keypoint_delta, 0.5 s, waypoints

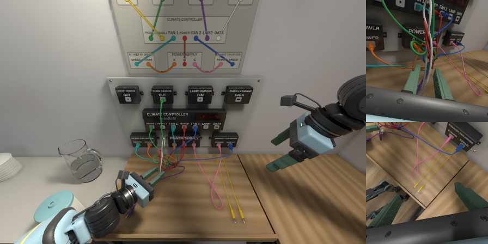R 270 275 249, -29 93 22, 59 -1 80, 110. L -100 447 302, 58 20 79, 80 0 -59, 28. Base. Head 0 34. Camera 580, 0 55 83, 100 0 0

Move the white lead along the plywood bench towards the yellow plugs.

R500500500 L501501501480500515520500485 B500500500 E500500
